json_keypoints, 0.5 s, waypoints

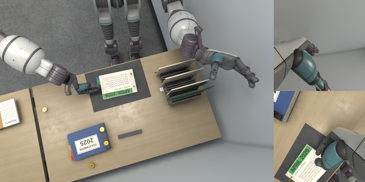R 441 -184 83, -4 86 -51, 19 -50 -85, 10, tips 22 44 153, 30 74 155, 6 75 155. L 574 372 523, 81 -17 56, -22 -97 2, 119, tips 21 14 152, 30 -130 154, 6 -130 154. Base. Camera 703 12 1189, -19 3 -98, 13 99 1
{"right": {"points": [445.3, -286.8, 143.9, 438.1, -176.4, 95.3, 443.7, -191.1, 70.1], "thumb": [21.7, 44.2, 153.0], "index": [30.1, 73.5, 154.6], "middle": [6.0, 75.0, 154.6]}, "left": {"points": [476.8, 392.5, 456.1, 558.6, 303.8, 524.5, 589.8, 439.2, 521.5], "thumb": [21.4, 13.5, 151.9], "index": [29.9, -129.6, 153.6], "middle": [5.8, -130.1, 154.5]}, "base": [0.0, 0.0, 0.000]}

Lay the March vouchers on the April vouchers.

{"right": {"points": [442.8, -250.4, 209.4, 426.2, -130.9, 203.5, 442.9, -133.2, 180.0], "thumb": [21.7, 43.2, 153.0], "index": [30.1, 72.5, 154.6], "middle": [6.0, 73.0, 154.6]}, "left": {"points": [476.9, 392.4, 456.7, 558.6, 303.8, 525.2, 589.8, 439.2, 522.2], "thumb": [21.3, 13.5, 151.9]}, "base": [-0.1, 0.1, 0.000]}
